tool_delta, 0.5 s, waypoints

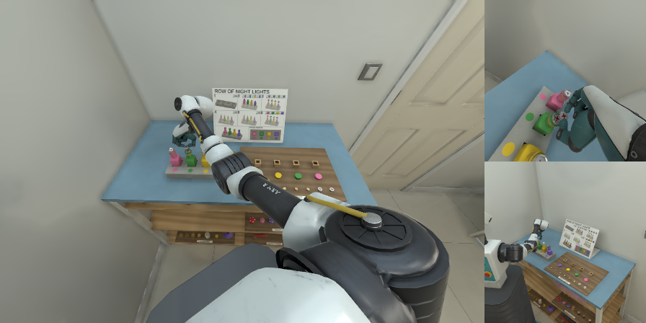R -258 525 543, 0 100 -1, -100 0 2, 6, tips 18 31 107, 18 61 108, 6 44 65, -10 42 57, -22 41 52. Base. Head -32 49. Camera 680, 0 76 65, 100 0 0

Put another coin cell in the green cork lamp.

R500499517499499500494t500503498i500497498m500500500r500500500l500500500 B500500500
